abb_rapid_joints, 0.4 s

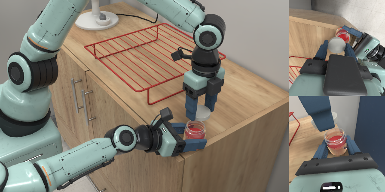R joints -18 97 66 74 36 -20 48, 269 475 27, 17 94 -31, 98 -18 0, 58. L joints 18 9 -23 92 -7 60 -39, 259 495 101, 0 0 -100, 0 -100 0, 56. Torso joints 260. Camera 733 -5 638, -67 45 -59, 57 82 -1
T_ROB_R: MoveAbsJ [-18.2,97.4,66.3,74.3,35.8,-20.1,48.3], vmax, fine, tool0;
T_ROB_R: g_MoveTo 57.6;
T_ROB_L: MoveAbsJ [18.0,8.5,-23.0,92.3,-6.6,59.8,-39.5], vmax, fine, tool0;
T_ROB_L: g_MoveTo 55.5;
Set_torso [259.6];

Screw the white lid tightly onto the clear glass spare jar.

T_ROB_R: MoveAbsJ [-18.2,97.4,66.3,74.4,35.8,-20.1,48.3], vmax, fine, tool0;
T_ROB_R: g_MoveTo 47.6;
T_ROB_L: MoveAbsJ [15.7,8.3,-21.9,93.9,-8.1,59.0,-35.5], vmax, fine, tool0;
T_ROB_L: g_MoveTo 45.6;
